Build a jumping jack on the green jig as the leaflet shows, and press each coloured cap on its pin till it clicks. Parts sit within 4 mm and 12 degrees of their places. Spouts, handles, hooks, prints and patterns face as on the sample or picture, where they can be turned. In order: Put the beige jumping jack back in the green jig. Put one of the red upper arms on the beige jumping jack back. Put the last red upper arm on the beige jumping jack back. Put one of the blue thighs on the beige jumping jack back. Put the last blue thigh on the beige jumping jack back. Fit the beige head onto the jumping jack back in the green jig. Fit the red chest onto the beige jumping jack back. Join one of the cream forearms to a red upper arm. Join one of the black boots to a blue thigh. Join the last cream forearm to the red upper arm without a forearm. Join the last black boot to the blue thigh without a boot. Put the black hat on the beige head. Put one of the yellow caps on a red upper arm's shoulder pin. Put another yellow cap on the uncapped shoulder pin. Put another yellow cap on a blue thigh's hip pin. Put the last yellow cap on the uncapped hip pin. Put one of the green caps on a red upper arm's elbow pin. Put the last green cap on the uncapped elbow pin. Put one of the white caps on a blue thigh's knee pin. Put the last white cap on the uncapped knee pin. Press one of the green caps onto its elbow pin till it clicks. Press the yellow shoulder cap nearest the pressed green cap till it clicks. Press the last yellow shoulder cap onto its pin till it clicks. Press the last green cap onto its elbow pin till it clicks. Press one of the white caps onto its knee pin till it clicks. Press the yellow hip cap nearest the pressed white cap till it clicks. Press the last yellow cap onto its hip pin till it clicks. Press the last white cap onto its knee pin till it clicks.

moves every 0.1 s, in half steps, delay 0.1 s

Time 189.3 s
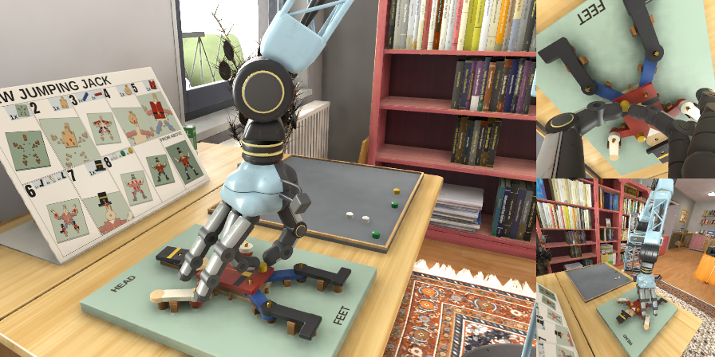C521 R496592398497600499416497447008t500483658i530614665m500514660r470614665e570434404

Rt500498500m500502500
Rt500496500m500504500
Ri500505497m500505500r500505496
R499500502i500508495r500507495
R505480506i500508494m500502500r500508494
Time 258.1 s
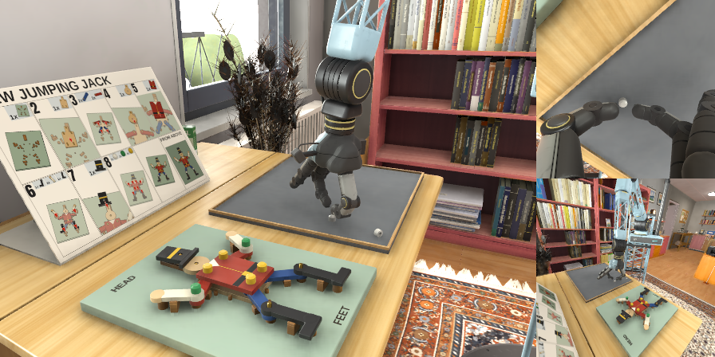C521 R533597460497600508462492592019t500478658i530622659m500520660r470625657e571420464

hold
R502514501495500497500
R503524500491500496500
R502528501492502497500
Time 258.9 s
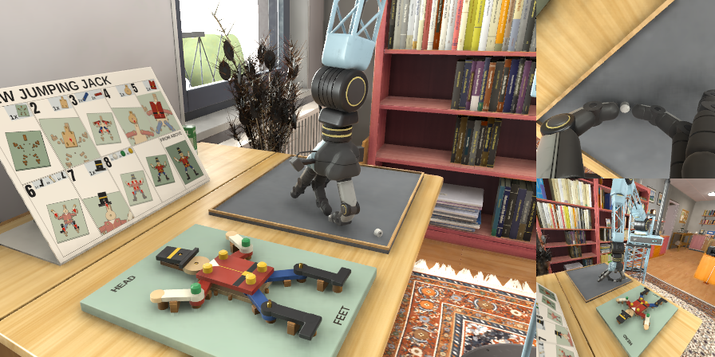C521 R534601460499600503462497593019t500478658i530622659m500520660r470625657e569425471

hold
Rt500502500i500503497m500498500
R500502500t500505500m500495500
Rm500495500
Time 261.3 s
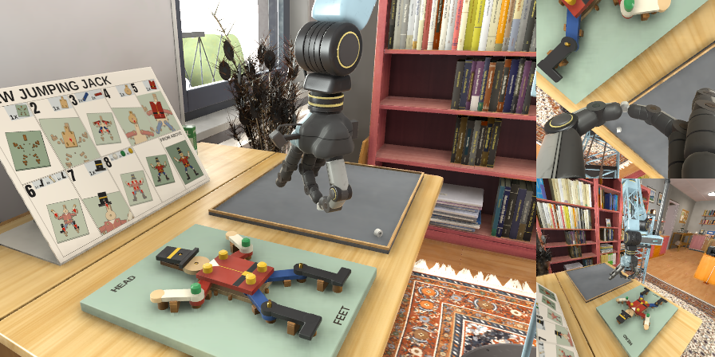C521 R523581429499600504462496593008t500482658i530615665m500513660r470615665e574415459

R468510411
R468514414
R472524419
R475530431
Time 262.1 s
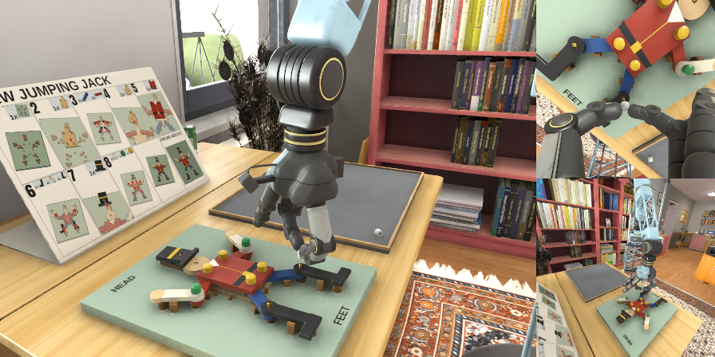C521 R512589401499600504462496593008t500482658i530615665m500513660r470614666e565427441

hold
R500502500
hold
R500508497
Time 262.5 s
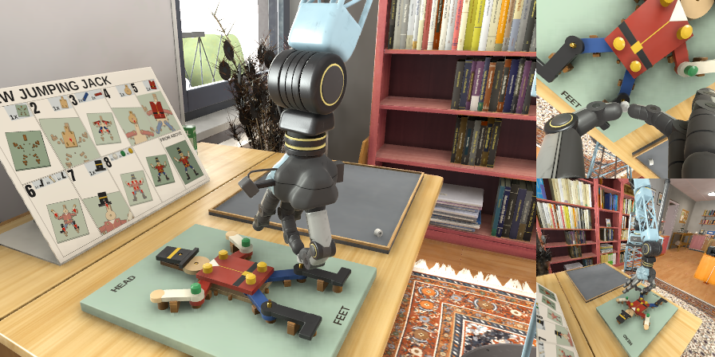C521 R512590401499600503462496593008t500482658i530615665m500513660r470614666e564428441

R499512494
R499514494e498502506
R500512497e500500510
R500508500e503494507
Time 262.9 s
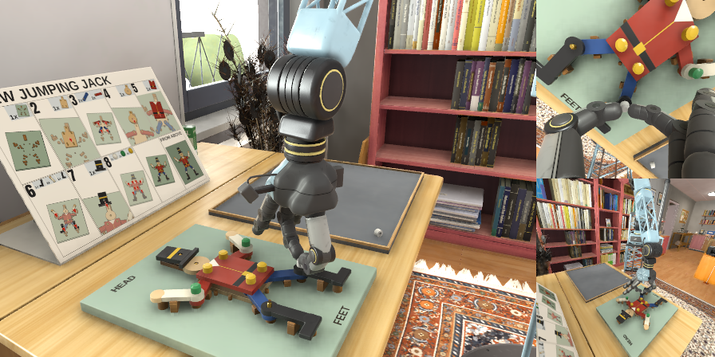C521 R512592400499600504462496593008t500482658i530615665m500513660r470614666e563429440

Re505490503
hold
hold
hold
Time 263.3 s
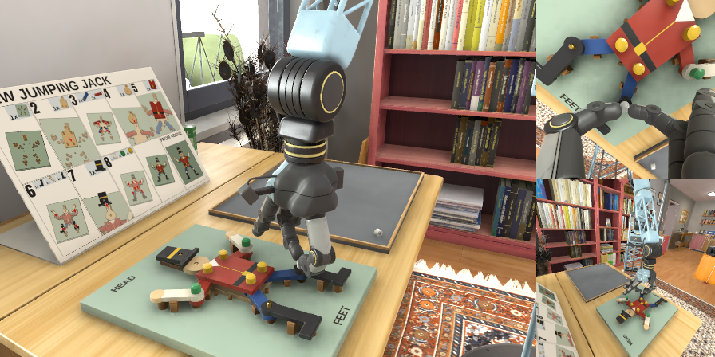C521 R512592400499600503462496593008t500482658i530615665m500513660r470614666e563430441

Ri500503498r500504497
R499506502t500501500i500501499m500499500r500502499
Rt500499500i500499500m500501500r500499500
Ri500499501r500499501
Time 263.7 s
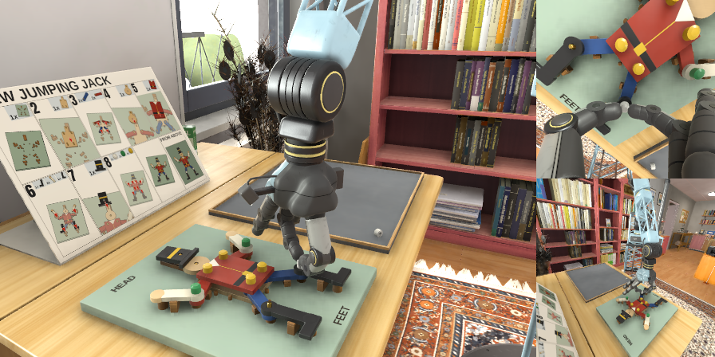C521 R512592400499600503462496593008t500482658i530616664m500513660r470615665e563430441

Rt500498500i500497502m500502500r500499501
Rr500497502
R500502500t500496500i500499500m500504500r500499500
Rt500496500m500504500
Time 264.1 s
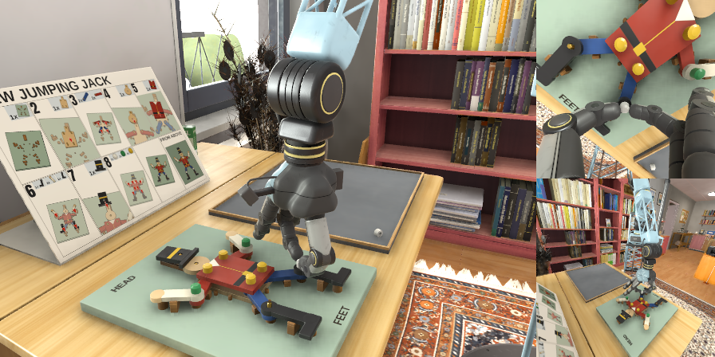C521 R512592400499600503462496593012t500480658i530609669m500515660r470612667e563430441

Rt500497500i500509494m500504500r500505497
R500498500t500499500i500510492r500508494
R500484500i500507495r500509493
R503468502498496499500t500501500i500505496r500507494
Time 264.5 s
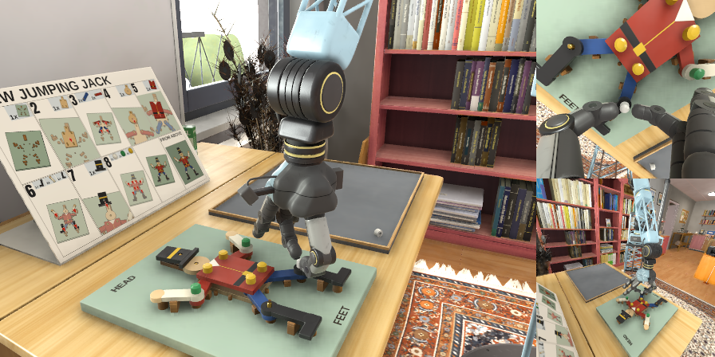C521 R512592400499600503462496593019t500477658i530613666m500519660r470618663e563430441

R514460515495482497500i500505496r500505496
R528466530489466495500i500505496r500503497
R537482541485452494500i500505496
R542496545481444492500i500505496
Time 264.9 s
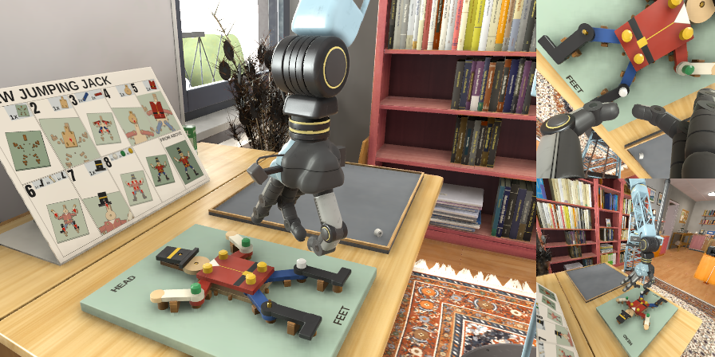C521 R516584404501600499448501585019t500478658i530617664m500520660r470623658e566425449

R546504545480442493500i500505495r500504496e510512637
R544506546478442497500i500505495r500505496
R544506549477444498500
R545508547477444498500i500503497
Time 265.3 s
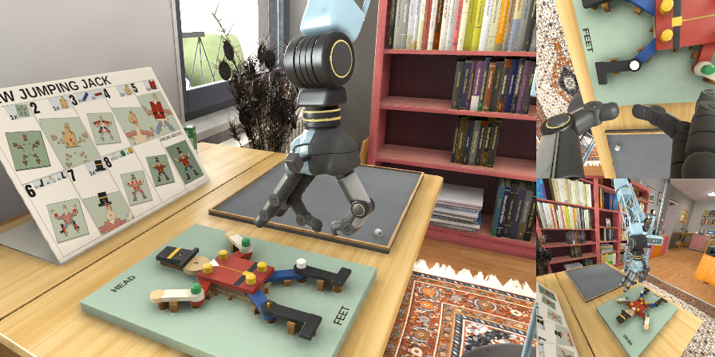C521 R525584413507599487418513556019t500478658i530620661m500520660r470623659e567427473

R545510547477444501500r500501499
R545512547476444503500i500503497e535548640
R545512547472444505500i500506494
R546516550471442506500
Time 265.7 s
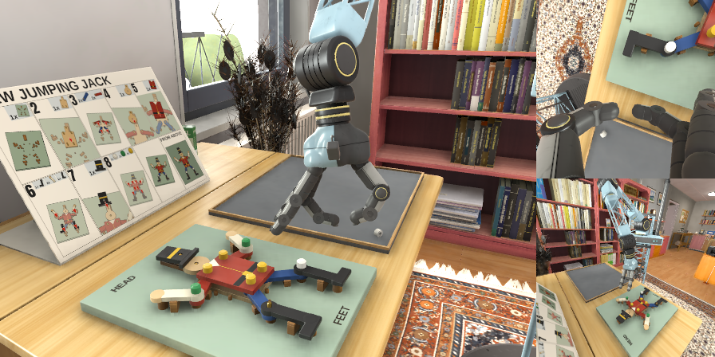C521 R534586422513596475403517517019t500478658i530618663m500520660r470625657e571435499

R547518551471442509500
R550520550469440512500
R552524552466440513500e572596633
R551528553467442516500i500506495e580606626
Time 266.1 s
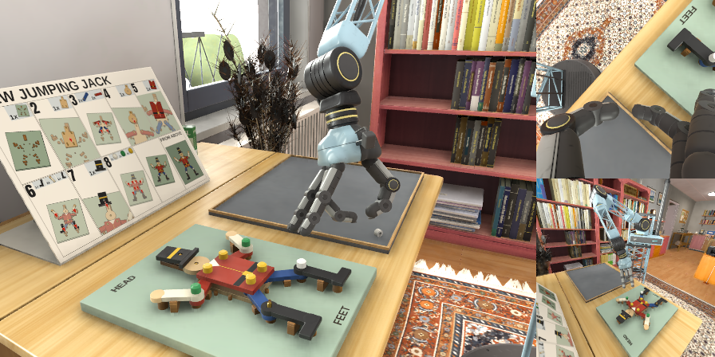C521 R544589432519590462404508472019t500478658i530619662m500520660r470625657e581451526

R547530548468446517500i500503497
R534530534476460513500i500504497
R520532520485478507500i500503497
R507526507493490503500
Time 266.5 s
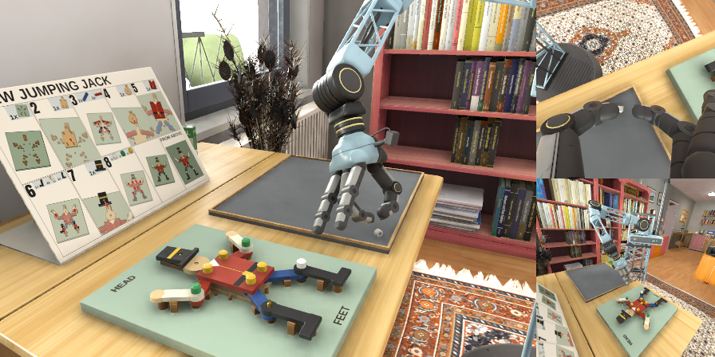C521 R553594440524584452419491442019t500478658i530622659m500520660r470625657e595473548

hold
hold
hold
R503514500
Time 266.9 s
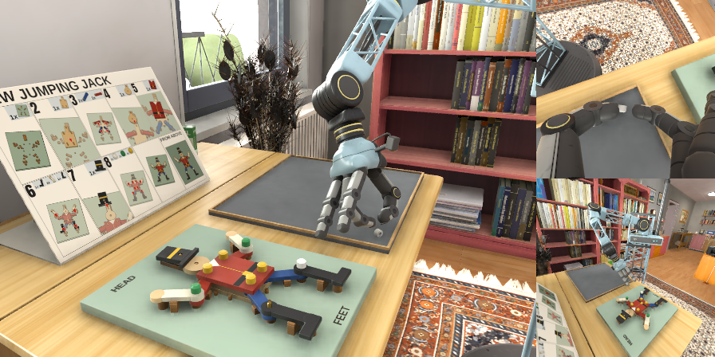C521 R554596441525583451420489440019t500478658i530625657m500520660r470625657e597477549

R503524500
R503528500500502500500
R501522498e502506501
R501514498
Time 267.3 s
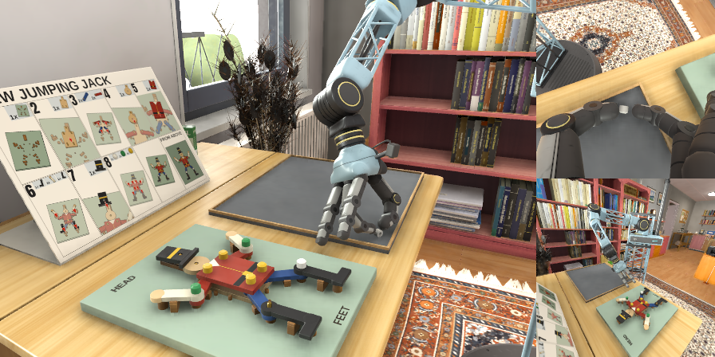C521 R554600441525583451420489441019t500478658i530625657m500520660r470625657e596479549

hold
hold
hold
Rt500503500m500497500
Rt500505500m500495500
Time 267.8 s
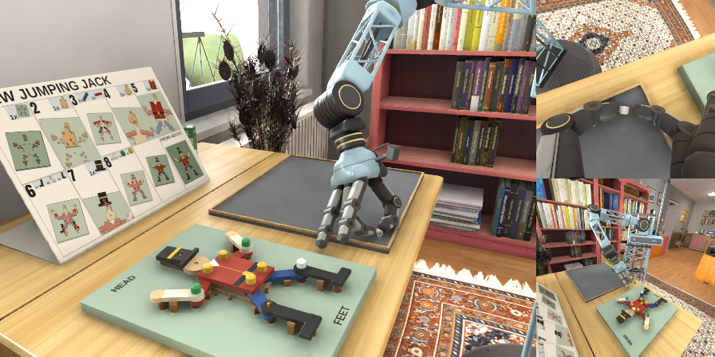C521 R554601440525583451420489441018t500478658i530625657m500520660r470625657e596480549

hold
Rt500504500m500495500
Rt500503500m500495500
Rt500499500m500499499
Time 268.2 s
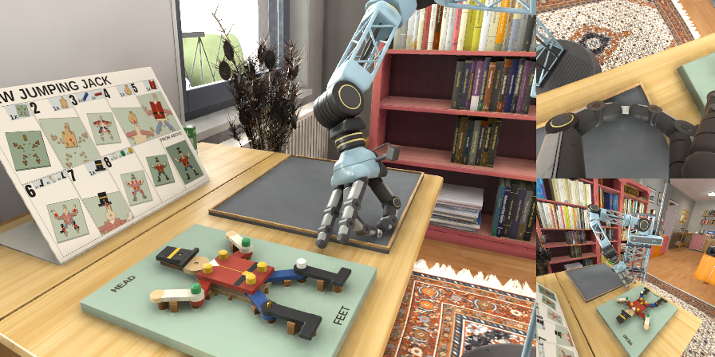C521 R554601440525584451420489441009t500483658i530625657m500515660r470625657e596480549

Ri500496503m500499498r500497503
Rt500499499i500494505r500495504
Rt500502499i500494505m500497499
Ri500495504m500498500r500497503
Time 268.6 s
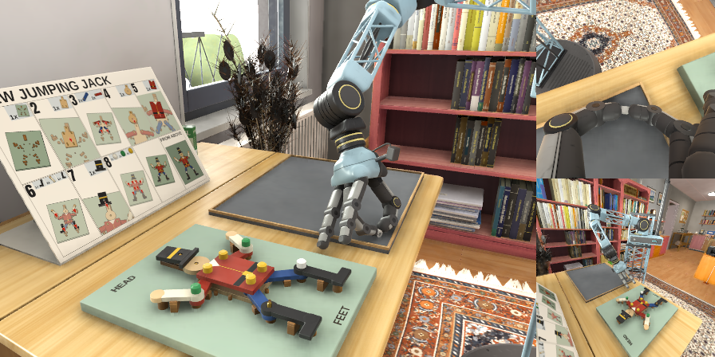C521 R554601440525584451420489441010t500482658i530621660m500514659r470621660e596480549

R500500500i500496504r500495504
R500498500i500497503
R500494500i500497502r500497502
R500492500i500502499r500498501
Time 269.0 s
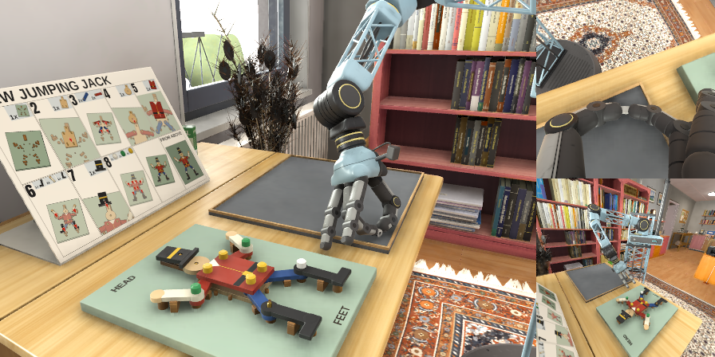C521 R554601441525584451420489441008t500483657i530616664m500514660r470616664e596480549

R500490500502500501500
R500488500503500502500i500499500
R498490503514502508500e496448488
R494494508530504516500e485424472
